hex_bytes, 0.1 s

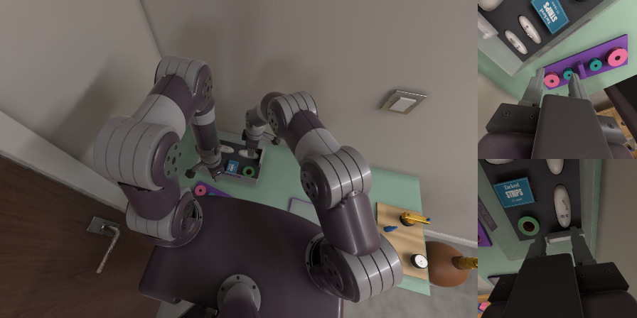R 60 824 450, 0 100 1, 25 -1 97, 45. L -94 799 325, 0 100 0, 49 0 -87, 45. Base. Camera 1716, 0 90 44, 100 0 0

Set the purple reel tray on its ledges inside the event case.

7107587EB8008008008627DA85581180F80D73B864800800800
